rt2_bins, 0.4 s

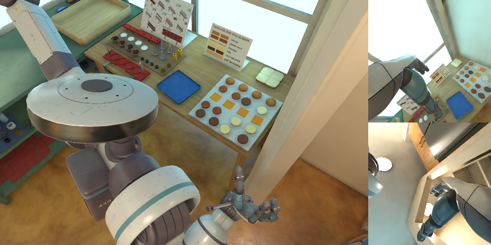R 279 -288 1309, 24 34 91, -17 -91 38, 119, tips 21 -14 152, 30 130 154, 6 130 154. L 504 502 1585, 0 0 -100, -100 0 0, 119, tips 21 14 152, 30 -130 154, 6 -130 154. Base. Camera 14 -377 1998, 29 47 -83, 81 -59 -5

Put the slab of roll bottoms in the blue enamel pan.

0 128 128 128 128 128 128 0 128 128 128 128 128 128 128 128 128 128 128 128 128 128 128 0 128 128 128 128 128 128 128 128 128 210 173 135
